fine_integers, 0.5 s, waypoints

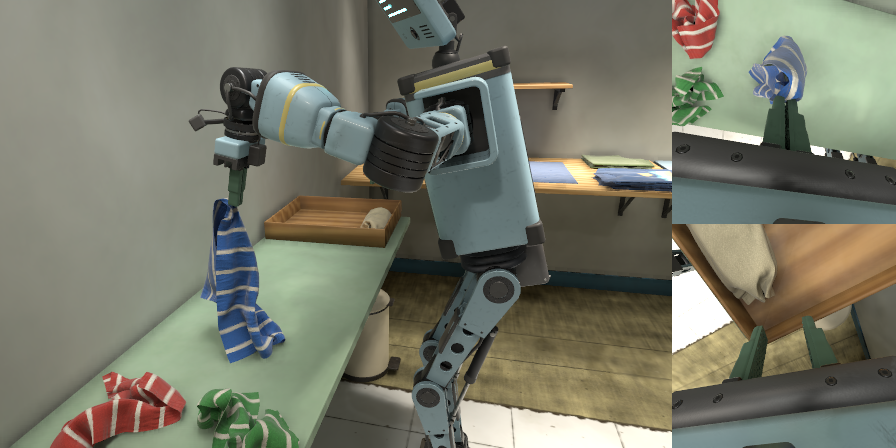R 297 -337 136, 3 9 -100, 96 -26 1, 40. L 406 512 304, 21 1 -98, -1 -100 -2, 2. Base. Camera -32 1307 548, 27 -91 -32, -96 -28 -3
29694,-33691,13581,-24535,-18759,-1171,4045,40639,51170,30401,-31104,222,-3233,163,0,0,0

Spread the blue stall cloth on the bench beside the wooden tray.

29691,-33703,13573,-24533,-18757,-1175,4045,40992,43733,35039,-30908,149,-5170,0,1,12,1
